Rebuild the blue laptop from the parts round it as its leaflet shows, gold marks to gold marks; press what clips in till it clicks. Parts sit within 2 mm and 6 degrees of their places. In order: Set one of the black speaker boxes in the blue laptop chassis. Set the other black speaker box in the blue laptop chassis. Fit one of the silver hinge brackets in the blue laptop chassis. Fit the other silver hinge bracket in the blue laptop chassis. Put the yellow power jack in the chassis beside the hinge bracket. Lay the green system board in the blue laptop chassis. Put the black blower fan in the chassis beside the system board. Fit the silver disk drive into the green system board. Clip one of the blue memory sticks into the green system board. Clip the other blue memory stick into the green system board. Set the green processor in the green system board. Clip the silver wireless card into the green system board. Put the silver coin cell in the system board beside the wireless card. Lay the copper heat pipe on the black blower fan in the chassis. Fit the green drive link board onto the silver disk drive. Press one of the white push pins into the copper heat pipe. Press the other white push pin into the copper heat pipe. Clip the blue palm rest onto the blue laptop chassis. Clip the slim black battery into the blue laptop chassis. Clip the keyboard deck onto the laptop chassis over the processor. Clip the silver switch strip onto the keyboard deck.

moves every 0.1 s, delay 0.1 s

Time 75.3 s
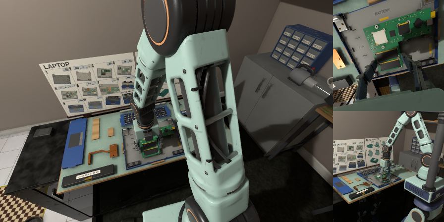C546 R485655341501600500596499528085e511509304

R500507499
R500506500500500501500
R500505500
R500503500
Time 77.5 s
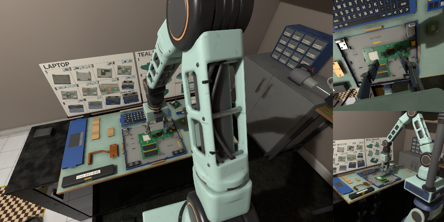C546 R495648363500600500593500536068e518511309

R525500554500492499500
R525500555501492500500
R525500555501492500500
R525500554501492500500
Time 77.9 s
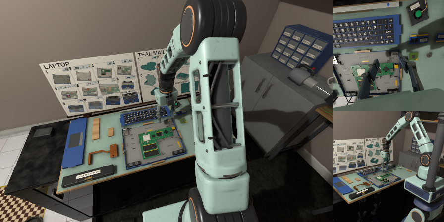C546 R506648386500600499588500547068e524519322

R524500554501492500500
R524501551501493500500
R522501547501495500500
R517502539501497500500
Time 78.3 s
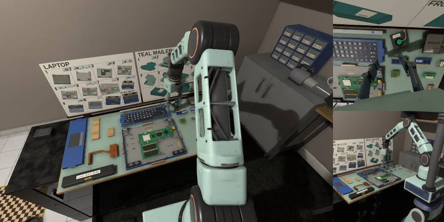C546 R516648409500600499582501557068e530532334

R513504530501498500500
R508507518
R504508509
R501506503
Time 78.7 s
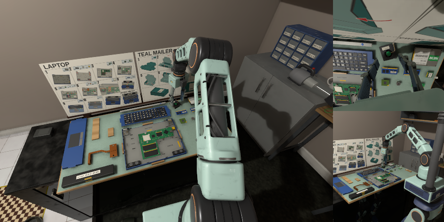C546 R521650420500600499581501559068e532543342

R500504502
R500502500501500499500
hold
hold
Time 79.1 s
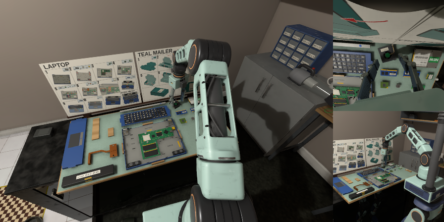C546 R522652421501600500581500559068e532544342

hold
hold
R500504500
R500508500500499501500
R501510500
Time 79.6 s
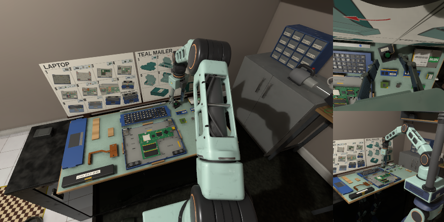C546 R522652421501600500581499559068e532544343

R501509500
R500507499
R500505500
R500502500
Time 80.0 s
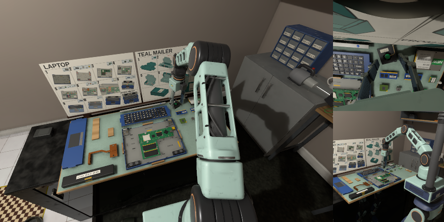C546 R522656420500600500580500560068e533546343

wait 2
R500500500
hold
R500500500500500500480
hold
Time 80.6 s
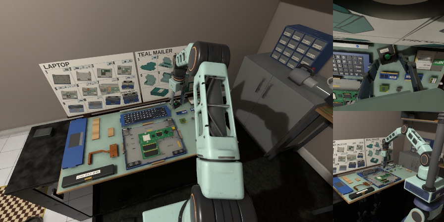C546 R522657421500600500580500560068e533546344

hold
hold
hold
hold
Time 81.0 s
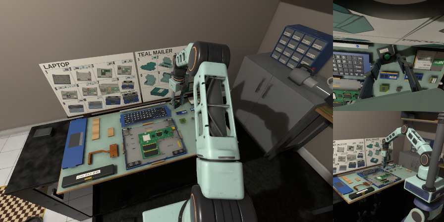C546 R522657421500600500580500560055e533546344

R500498500
R500494500500500500490
R497487496
R491481489
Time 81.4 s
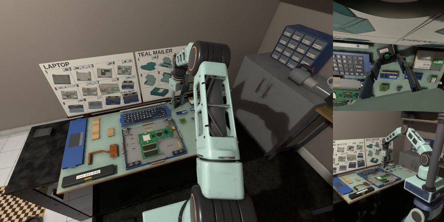C546 R522656420500600500580500560055e533545343

R483480479500502500500
R474485468499504499500
R468491460499505500500
R466496458500506500500
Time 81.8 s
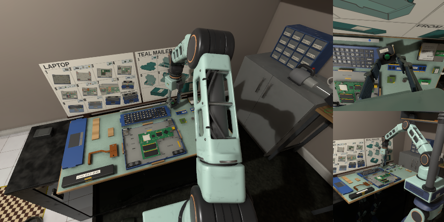C546 R515648412500600500582500557055e529535337

R467499458499506500500
R466500458499507500500e487481481
R466500458499507501500e487482480
R466499457499507501500e484483480
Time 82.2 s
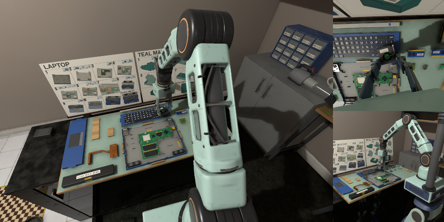C546 R500647393501600500587499549055e523524327

R466500458499507500500e483485480
R466500458500506500500
R467500458500506500500
R466500457499507501500
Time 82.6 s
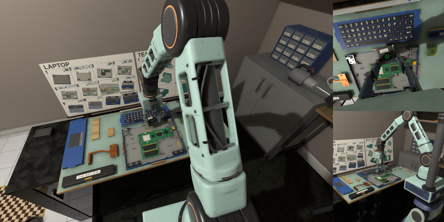C546 R485647375500600501592499540055e515517318

R467500458499507501500
R467501459499506500500
R471503464499504500500
R477507472
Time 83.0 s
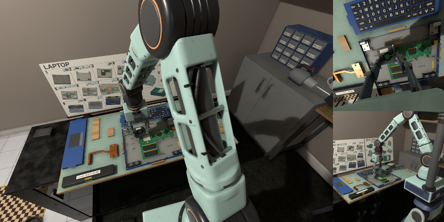C546 R471648356500600501595500530055e507513309

R485510481500501501500
R493511490
R497509496
R499505500
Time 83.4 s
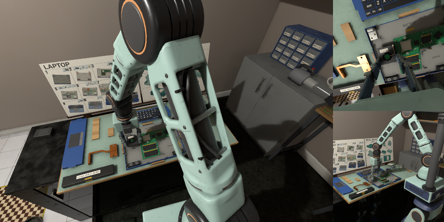C546 R464651347500600501596500528055e503514307

R500502500
hold
R500500500
hold
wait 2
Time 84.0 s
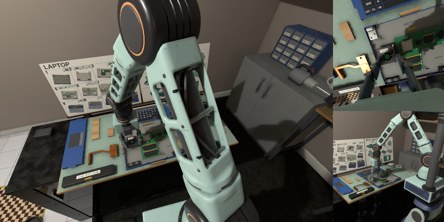C546 R464653347499600501596500528055e502514307

R500503500
R500506501
R500507501
R500506500
R500505500
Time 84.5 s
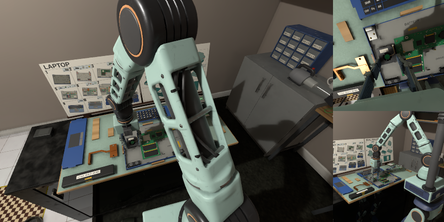C546 R464655347499600500596500528055e501515309

R499503500
R499501500
R500501500500500500500
hold
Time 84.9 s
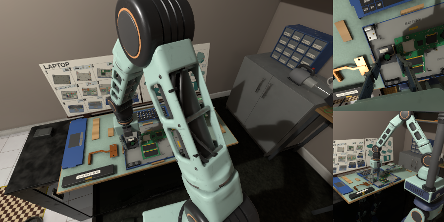C546 R463656347500600500596500528055e500516309

hold
R500501500500500500510
R500501500500500500505
hold
hold
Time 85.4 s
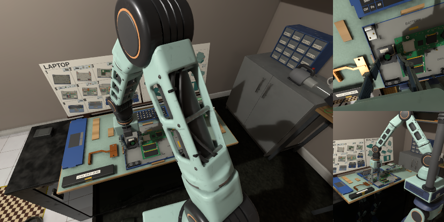C546 R463656347500600501596500528060e500516309

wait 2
R500496500
R501490501
R507484507
R514481514500500500540
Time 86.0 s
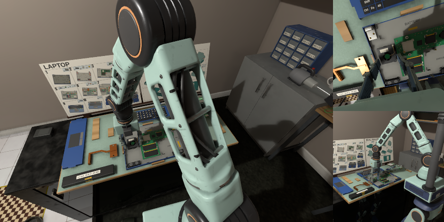C546 R464654347500600501596500528060e501515308

R526484526500500500540
R535489534500500500540
R540495539501500500540
R542498541501500500535
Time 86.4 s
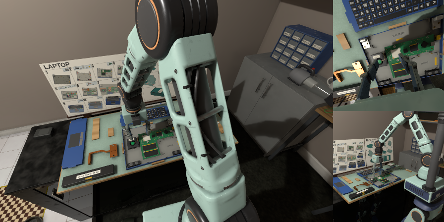C546 R474648358500600501596500528077e509513309

R542500541501500500500
R543500542502500500500
R542500541
R542500541502500500500
